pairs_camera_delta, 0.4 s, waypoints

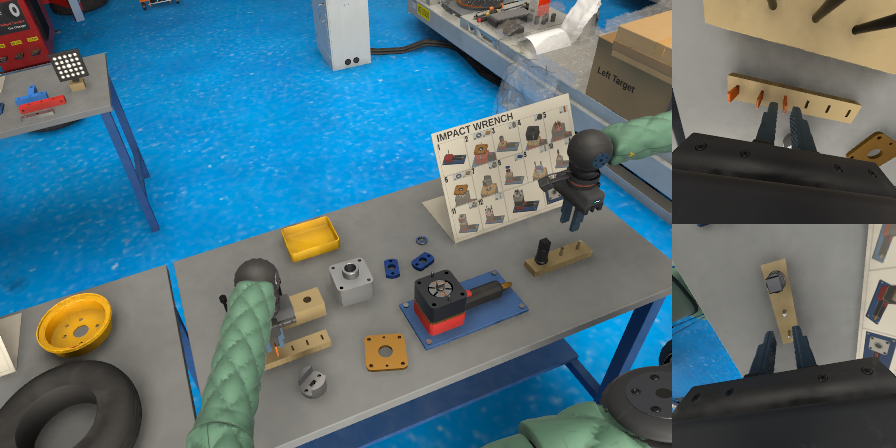R 559 -5 1278, 9 74 67, -35 -61 71, 24. L -136 264 1183, 9 74 67, 93 -30 21, 18. Camera 1035, -9 -74 -67

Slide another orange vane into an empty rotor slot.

R: position x=+0 y=+0 z=+0 rotation rx=+0.0 ry=-0.1 rz=+0.0 | L: position x=+1 y=+3 z=+2 grip=-18
